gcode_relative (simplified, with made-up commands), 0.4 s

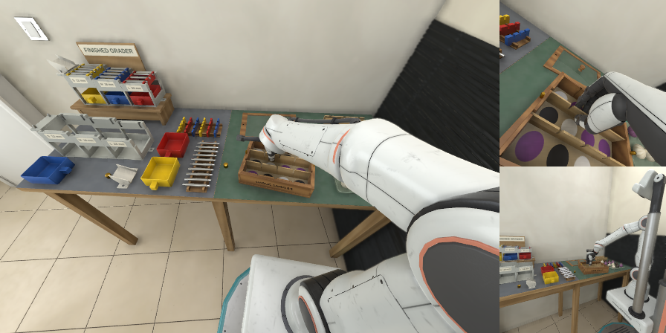R 551 158 54, 9 -2 -100, 99 -8 9, 8, tips 21 53 176, 34 82 178, 10 81 177, -15 60 81, -32 59 73. Base. Camera 16 169 614, 63 10 -77, 16 -99 0

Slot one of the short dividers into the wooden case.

G91 G1 X1.0 Y-0.3 Z23.9 A0.0 B0.0 C0.0 S8.3
M100 (thumb) -0.1 -0.5 1.0
M100 (index) -1.0 0.5 0.5
M100 (middle) -1.0 0.5 0.5
M100 (ring) 0.2 -1.7 8.5
M100 (little) 1.7 -3.8 7.6
